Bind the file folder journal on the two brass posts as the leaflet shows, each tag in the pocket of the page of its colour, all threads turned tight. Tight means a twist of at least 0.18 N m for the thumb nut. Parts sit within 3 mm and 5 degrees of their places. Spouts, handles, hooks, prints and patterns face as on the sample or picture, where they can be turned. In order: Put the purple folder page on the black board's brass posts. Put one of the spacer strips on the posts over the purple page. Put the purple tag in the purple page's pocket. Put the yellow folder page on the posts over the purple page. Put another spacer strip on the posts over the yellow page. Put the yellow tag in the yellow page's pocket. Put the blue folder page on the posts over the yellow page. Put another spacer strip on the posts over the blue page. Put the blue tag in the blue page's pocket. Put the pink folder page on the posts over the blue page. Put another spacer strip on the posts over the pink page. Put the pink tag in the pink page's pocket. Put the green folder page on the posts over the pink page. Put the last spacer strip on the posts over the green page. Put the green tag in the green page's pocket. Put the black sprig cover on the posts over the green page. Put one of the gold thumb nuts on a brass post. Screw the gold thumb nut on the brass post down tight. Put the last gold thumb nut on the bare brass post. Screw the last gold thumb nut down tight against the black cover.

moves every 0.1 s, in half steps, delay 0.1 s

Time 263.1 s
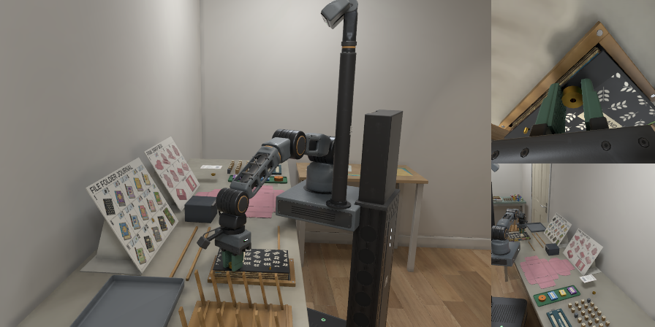C513 R492636504501600500437500578023e536557570

R500498500500606502500
R500498500500596502500
R500498500500582502500
R500498500500568502500
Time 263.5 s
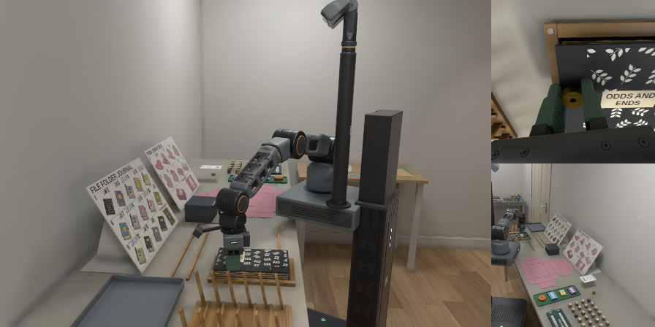C513 R492636504501600500506500600023e536556570

R500498500500558502500
R500498500500554502500
R500498500500554502500
R500498502500554502500
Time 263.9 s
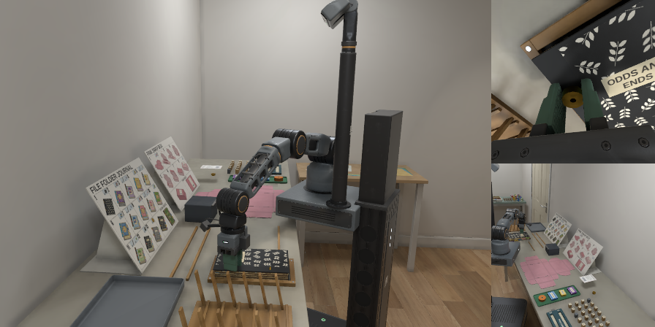C513 R492636504500600500548500588023e536556570

R500498502500552502500
R500498500500552500500
R500498500500554500500
R500498500500554500500
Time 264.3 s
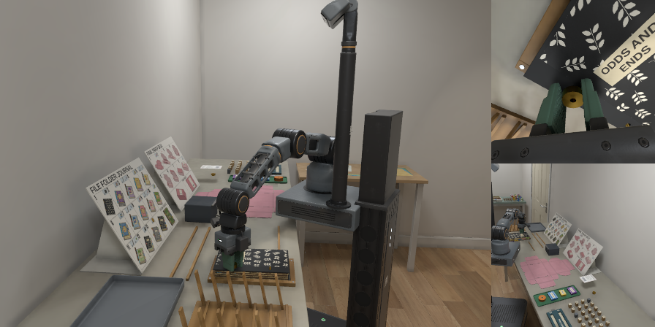C513 R492636504500600500577500563023e537556570

R500498500500554500500
R500498500500552500500
R500498500500552500500
R500498500500554500500
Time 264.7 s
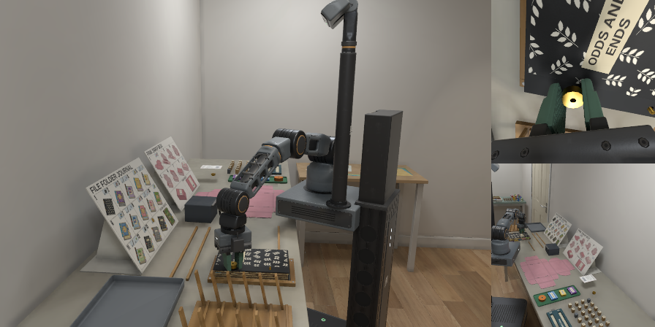C513 R492636504500600500596500529023e537556570

R500498500500552500500
R500498500500540500500
R500498500500526500500
R500498500500520500500
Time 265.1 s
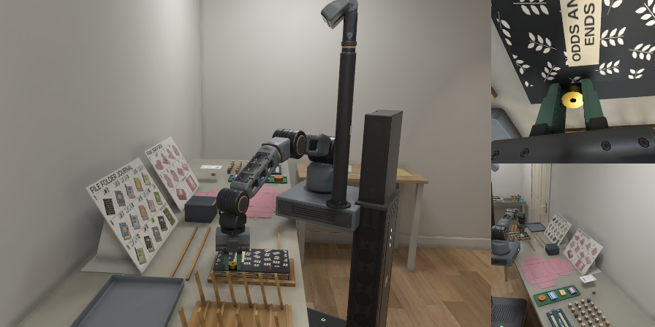C513 R492636504500600500600500498023e536556570

R500498500500520502500
R500498500500520502500
R500500500500498500500
hold
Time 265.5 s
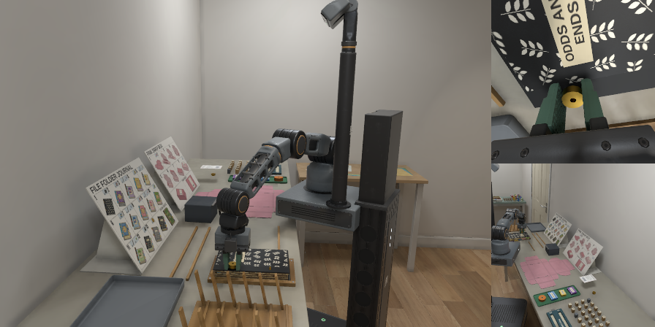C513 R492636504500600500599500486023e537556570

hold
hold
hold
R500500502500498500513
hold
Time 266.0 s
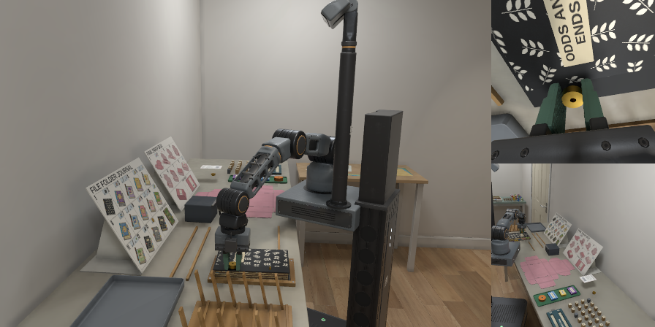C513 R492636504500600500600500490023e537556570

R500500502500500500500
hold
hold
hold
R500478500
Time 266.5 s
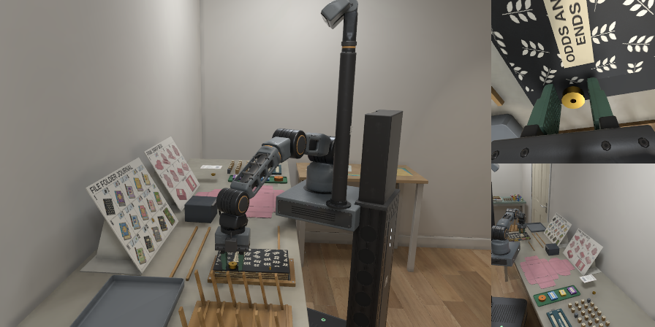C513 R492636504500600500599500490036e537556570

R500460506500496500500
R499456537500484500500
R500466574500472500500
R499476595500466500500
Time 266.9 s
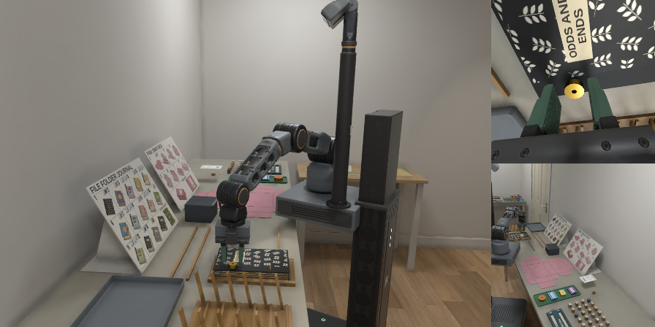C513 R492629509500600500600500498036e537543574

R499488601500464498500
R499496601501462498500
R499496601502460500500
R499494601500460500500
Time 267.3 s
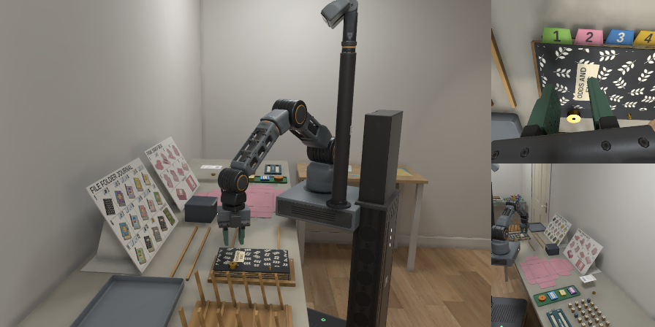C513 R491627530500600500597500525036e537527585

R499494601500462500500
R499496601502462500500
R498496599502462500500
R499494601502462500500
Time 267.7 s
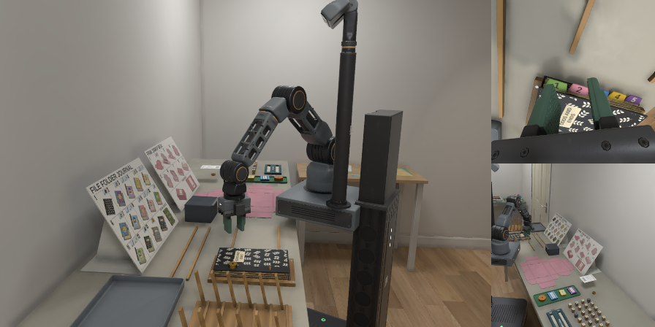C513 R491626552500600500586500552036e538518596

R499494601500462500500
R498494599500462498500
R498494599501462498500
R498496599502462500500
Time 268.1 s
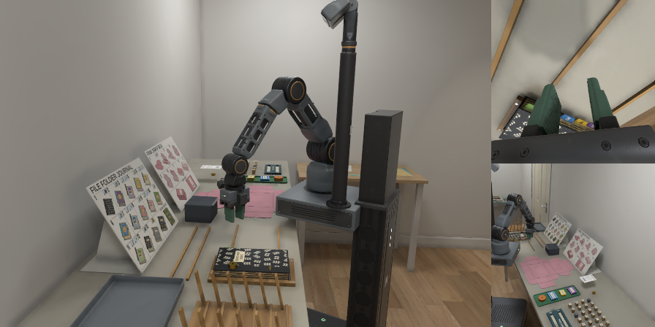C513 R490624574500600499568500574036e539511607

R498496599500460500500
R498494599500460500500
R498494599500462500500
R498494599502462500500
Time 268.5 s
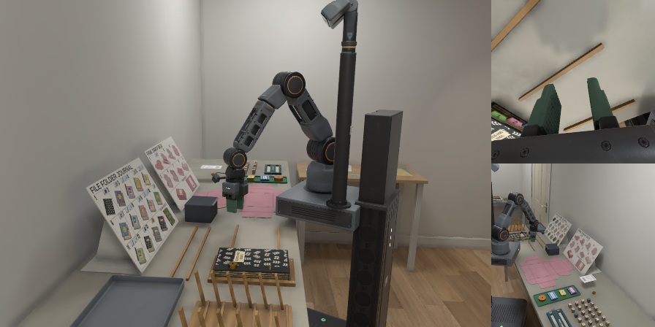C513 R490623595500600499544501590036e540507618

R498496598502462500500
R498496598500462500500
R497494594500464500500
R498496575500470500500
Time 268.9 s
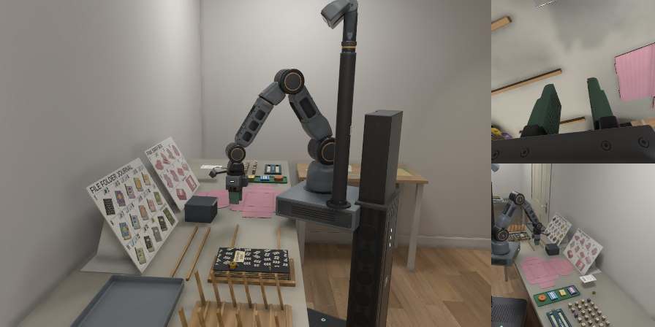C513 R490622616500600499517501598036e541505627

R499498552502478500500
R498498525
hold
hold
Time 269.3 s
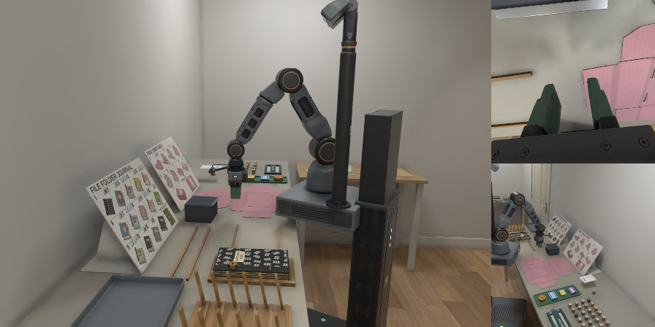C513 R489622626500600500504500600036e541505630

R500500500
B499500499
B491500489
B477501472
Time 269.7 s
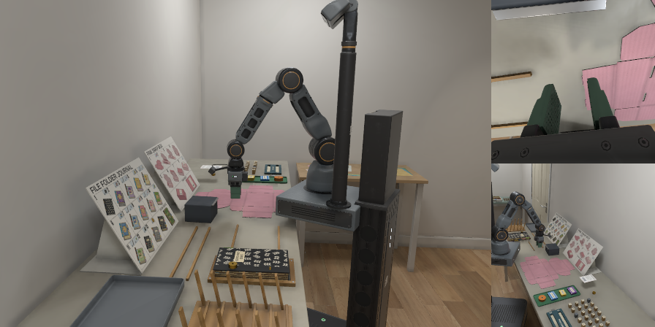C513 R490622626500600500505500600036e542505630

B463502453
R504498501 B454502443
B453502443
B459502450
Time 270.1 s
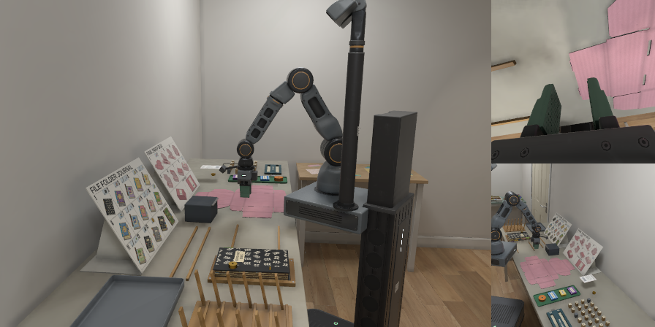C513 R504622631500600500519500598036e558505627

B470501463
B486501482
B505500489
R496502500 B522500478
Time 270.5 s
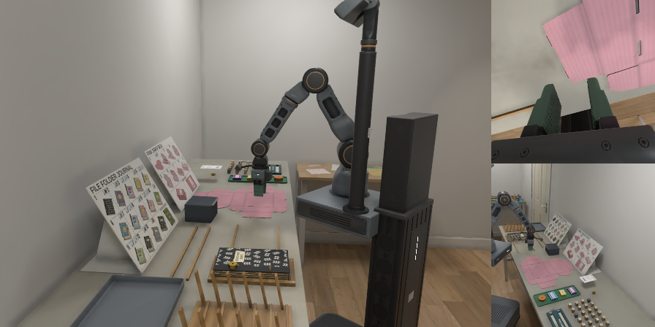C513 R514622633500600500528500596036e564505627

R495502503 B537499457
B548498442
R499500505 B553497434
B553497436
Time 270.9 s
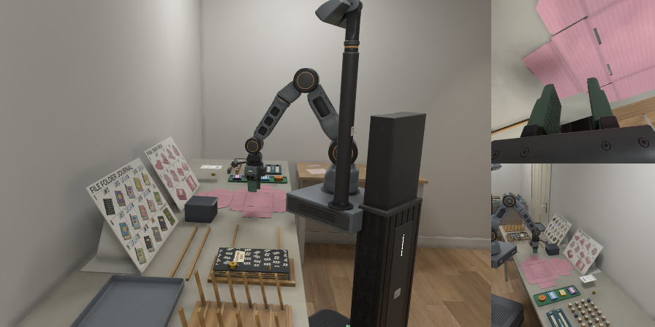C513 R506622659500600500540500592036e555505648

B547497443
R502500499 B537498456
B523499474
R503498494 B511500494
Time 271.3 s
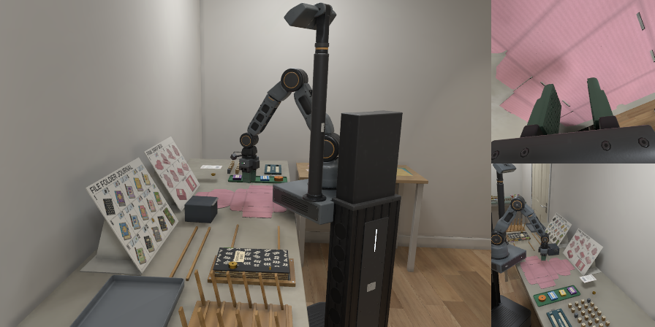C513 R503622689500600500554500584036e550505668

B509500513
B518500529
R497500500 B531501545
R496502501500498500500 B542502557
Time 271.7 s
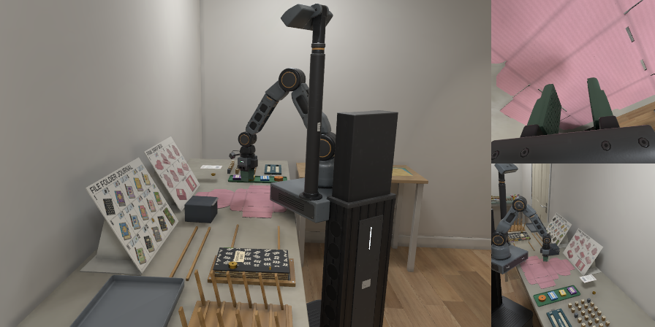C513 R498622690500600500550500587036e544505671

B549503566
B552503569
B553503571
B551503568
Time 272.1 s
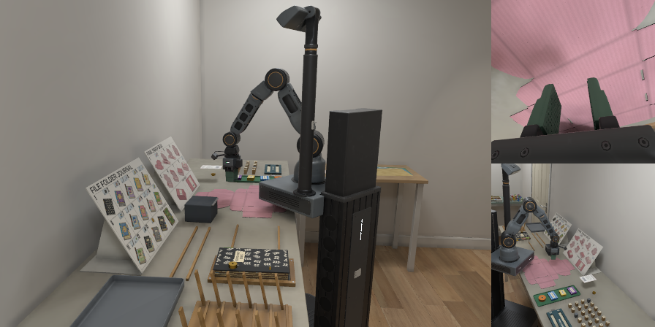C513 R477622687500600500531500595036e526505678

B547503563
B539502552
B529501538
B517501522
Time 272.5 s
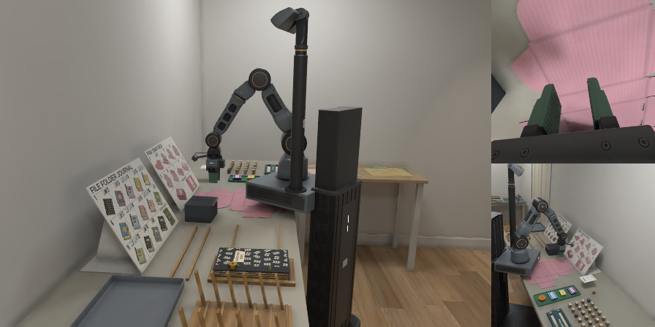C513 R460622682500600500514500599036e511505681

hold
R503498501
hold
hold
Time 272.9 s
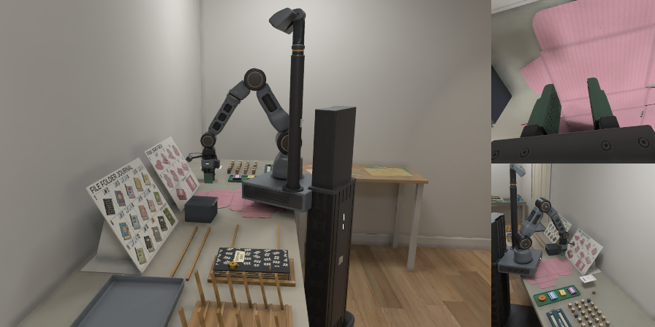C513 R457622681500600500511500599036e509505681

hold
hold
R499494517500494500500
R498486539500486500500
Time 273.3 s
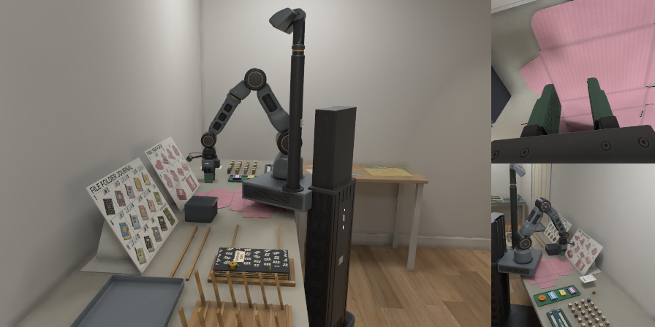C513 R457622681500600500511500599036e510504682

R496476565500474500500
R496472583500466500500
R496470594500464500500
R495470597500464500500
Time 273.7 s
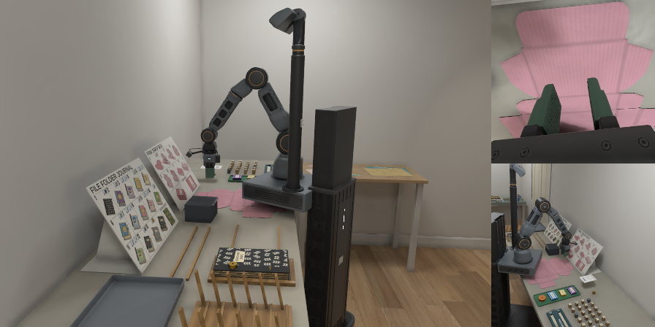C513 R457616696500600500491500600036e513503688

R495472597500462500500
R495478597500462500500
R496484596500462500500
R495488599502462499500
